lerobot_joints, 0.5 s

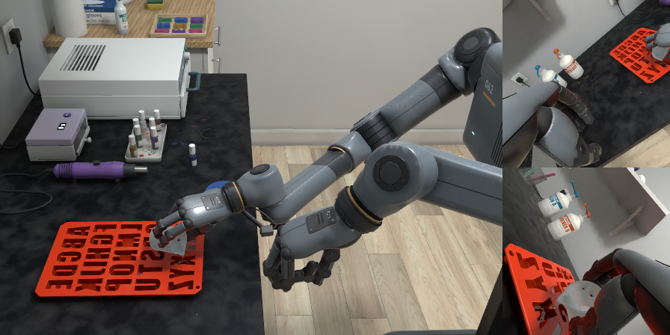R joints 44 10 -46 62 -27 -29 45, 761 46 65, 67 -6 -74, 64 55 54, 40, tips 17 16 123, 26 73 125, 6 73 124, -14 43 56. L joints 32 105 -25 127 80 -58 47, 540 332 246, 0 0 -100, -100 0 0, 29, tips 17 -24 123, 26 -70 124, 6 -70 124, -13 -40 67. Torso joints 602. Camera 642 875 808, -4 -82 -57, -100 4 2
{"right_j1.pos": 43.8, "right_j2.pos": 10.0, "right_j3.pos": -46.4, "right_j4.pos": 61.7, "right_j5.pos": -27.2, "right_j6.pos": -29.4, "right_j7.pos": 45.1, "right_grip.pos": 42, "right_thumb_x.pos": 16.8, "right_thumb_y.pos": 16.1, "right_thumb_z.pos": 123.3, "right_index_x.pos": 25.9, "right_index_y.pos": 72.7, "right_index_z.pos": 124.6, "right_middle_x.pos": 5.6, "right_middle_y.pos": 72.8, "right_middle_z.pos": 124.4, "right_ring_x.pos": -13.6, "right_ring_y.pos": 43.0, "right_ring_z.pos": 56.2, "left_j1.pos": 32.5, "left_j2.pos": 105.1, "left_j3.pos": -25.2, "left_j4.pos": 127.4, "left_j5.pos": 80.0, "left_j6.pos": -58.4, "left_j7.pos": 47.3, "left_grip.pos": 30, "left_thumb_x.pos": 17.2, "left_thumb_y.pos": -24.2, "left_thumb_z.pos": 123.0, "left_index_x.pos": 25.6, "left_index_y.pos": -70.0, "left_index_z.pos": 124.4, "left_middle_x.pos": 5.6, "left_middle_y.pos": -69.8, "left_middle_z.pos": 124.4, "left_ring_x.pos": -13.1, "left_ring_y.pos": -40.1, "left_ring_z.pos": 67.1, "t1.pos": 601.6}

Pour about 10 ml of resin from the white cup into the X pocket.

{"right_j1.pos": 43.8, "right_j2.pos": 10.0, "right_j3.pos": -46.4, "right_j4.pos": 61.7, "right_j5.pos": -27.2, "right_j6.pos": -29.5, "right_j7.pos": 45.1, "right_grip.pos": 26, "right_thumb_x.pos": 17.2, "right_thumb_y.pos": 25.0, "right_thumb_z.pos": 122.4, "right_index_x.pos": 26.0, "right_index_y.pos": 69.5, "right_index_z.pos": 124.3, "right_middle_x.pos": 5.6, "right_middle_y.pos": 69.2, "right_middle_z.pos": 123.1, "right_ring_x.pos": -13.4, "right_ring_y.pos": 43.1, "right_ring_z.pos": 56.2, "left_j1.pos": 32.5, "left_j2.pos": 105.1, "left_j3.pos": -25.2, "left_j4.pos": 127.4, "left_j5.pos": 80.0, "left_j6.pos": -58.4, "left_j7.pos": 47.3, "left_grip.pos": 31, "left_thumb_x.pos": 17.1, "left_thumb_y.pos": -24.1, "left_thumb_z.pos": 123.0, "left_index_x.pos": 25.5, "left_index_y.pos": -70.1, "left_index_z.pos": 124.4, "left_middle_x.pos": 5.6, "left_middle_y.pos": -69.9, "left_middle_z.pos": 124.2, "left_ring_x.pos": -13.1, "left_ring_y.pos": -40.1, "left_ring_z.pos": 67.2, "t1.pos": 601.6}
